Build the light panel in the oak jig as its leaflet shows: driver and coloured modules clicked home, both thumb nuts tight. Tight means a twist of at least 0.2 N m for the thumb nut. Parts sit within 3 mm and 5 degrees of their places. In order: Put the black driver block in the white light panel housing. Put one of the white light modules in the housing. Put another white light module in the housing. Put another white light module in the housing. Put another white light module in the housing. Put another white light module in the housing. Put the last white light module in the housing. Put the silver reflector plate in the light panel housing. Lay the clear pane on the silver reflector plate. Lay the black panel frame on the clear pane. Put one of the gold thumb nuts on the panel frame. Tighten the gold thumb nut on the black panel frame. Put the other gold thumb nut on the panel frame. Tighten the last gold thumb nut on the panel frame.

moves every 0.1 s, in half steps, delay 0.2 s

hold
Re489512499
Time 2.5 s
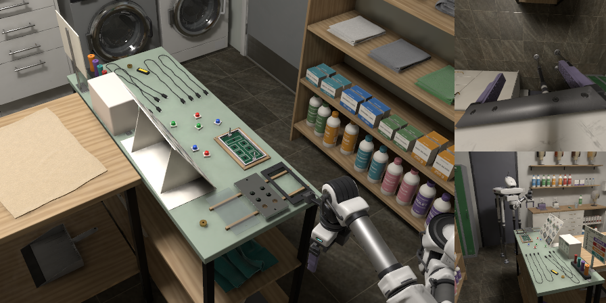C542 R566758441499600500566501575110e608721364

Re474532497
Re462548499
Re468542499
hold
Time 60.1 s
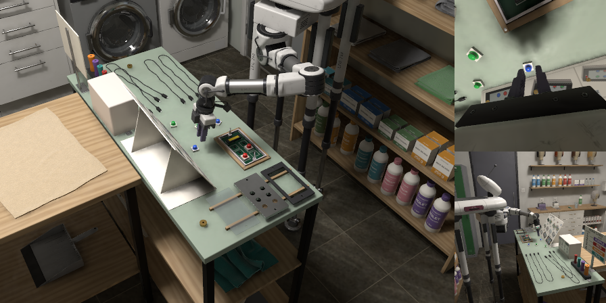C542 R477804606487599494542500409022e576737607

hold
hold
hold
hold
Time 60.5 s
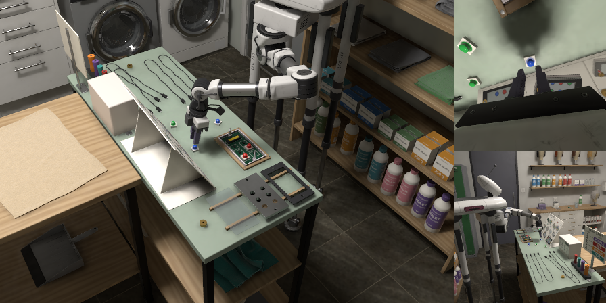C542 R472808606487599494541500409022e570739605

R501512498500500500511
R501524496
R499532496500498500500
R499530498
R500526500
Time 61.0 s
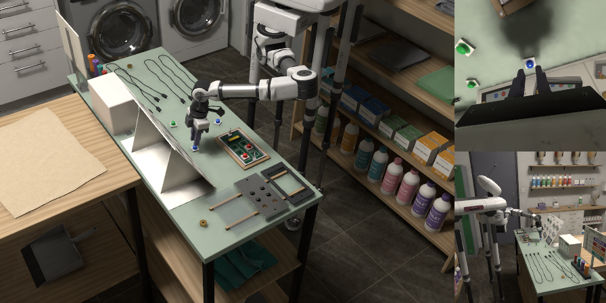C542 R473810605487599494541500409022e570740605

R500520500
R500512500
hold
hold
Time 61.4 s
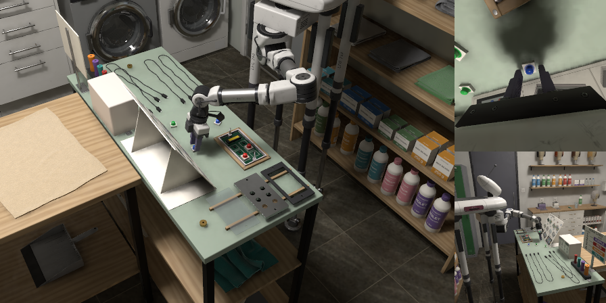C542 R473815605487599494542500409033e570742604

hold
R500500500500500500466
hold
hold
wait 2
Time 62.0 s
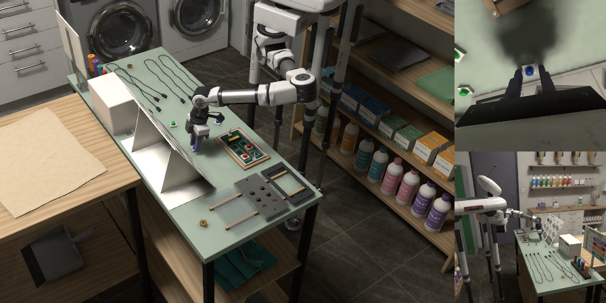C542 R473816605486599494542500409033e570743604

hold
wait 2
R500490500
R500474500
R506452500
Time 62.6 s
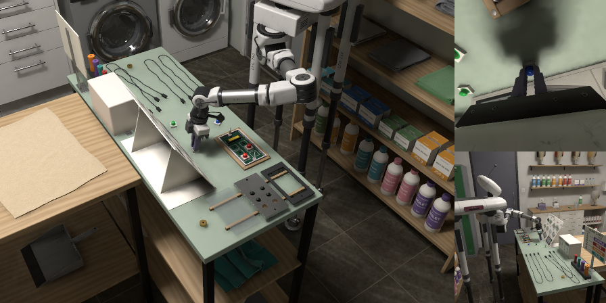C542 R473816605487599494542500409014e570743604

R518432499
R543434496500496500500
R571454492500492500500e573484529
R593478490500488500500
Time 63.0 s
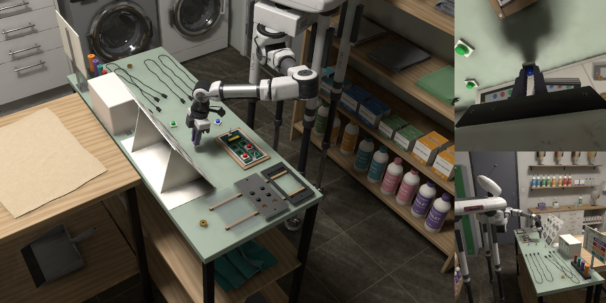C542 R474807605486599493542500409014e572738605

R602492491502486499500
R604498491501486498500
R604502491499488498500
R599508490500490500500
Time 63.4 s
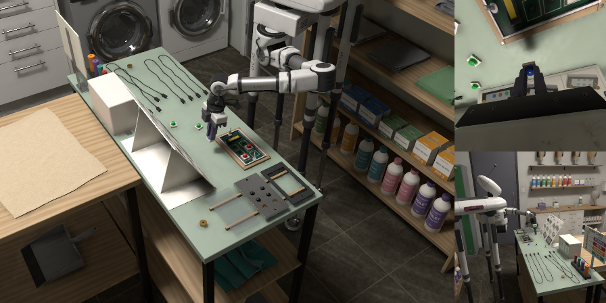C542 R491801603486599493549500413014e589736613

R591516490500494500500
R571528492
R539536497
R515532500
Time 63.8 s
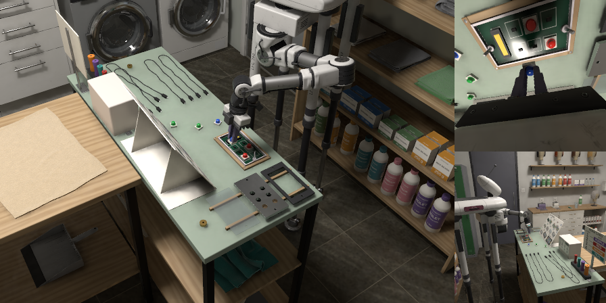C542 R511802601487599492555500416014e607737625

R502516499500498500500
hold
R500500500
hold
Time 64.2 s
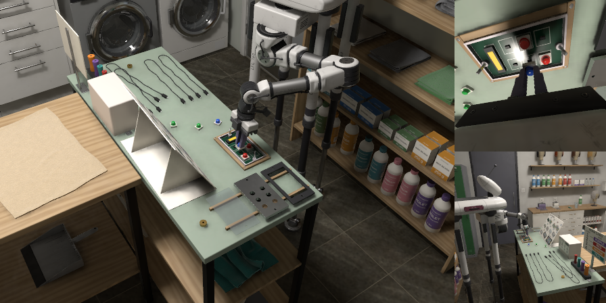C542 R516808601488599492555500417014e611740628

R500504500
R500516500
R499530498
R499532498
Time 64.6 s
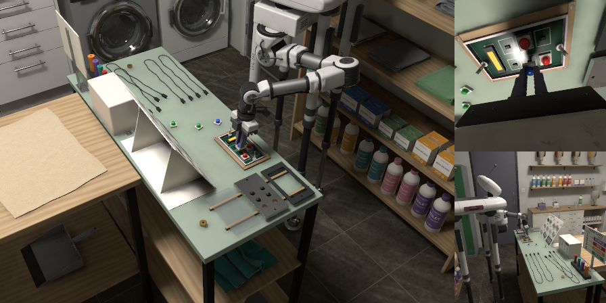C542 R516809601487599492556500417014e611740628

R500526500
R500520500
R500522500
R500520500
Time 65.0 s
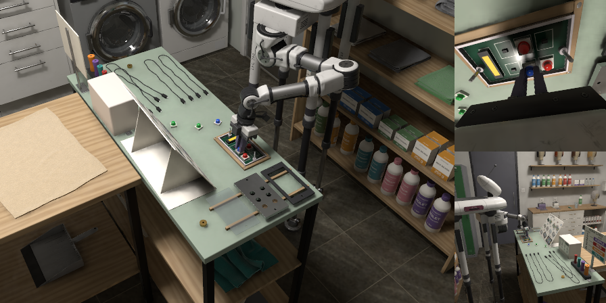C542 R516814601487599491556500417014e611743627

hold
R500504500
R500500500
R500498500
